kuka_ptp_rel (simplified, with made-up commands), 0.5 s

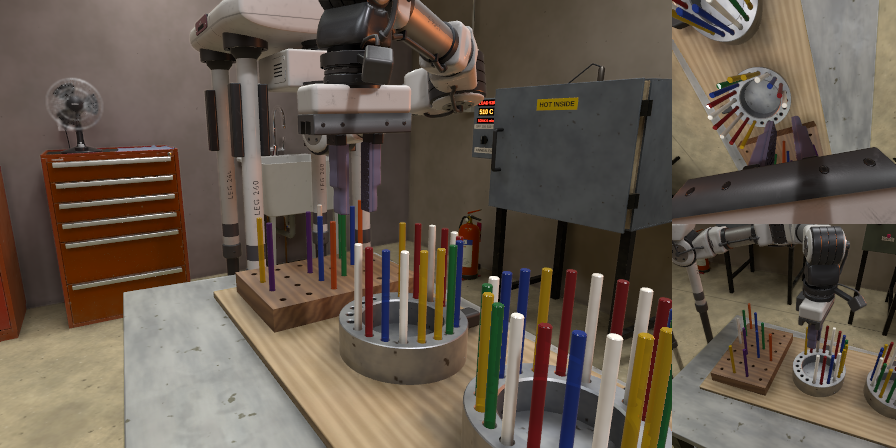R joints -16 103 81 78 79 101 -61, 770 -239 198, 0 0 -100, -5 -100 0, 22. Torso joints 627. Base. Camera 1190 -480 289, -86 45 -23, 46 89 -2

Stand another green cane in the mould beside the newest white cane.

PTP_REL {A1 -13.60, A2 -0.04, A3 -4.92, A4 25.81, A5 -5.11, A6 -1.63, A7 -3.00}
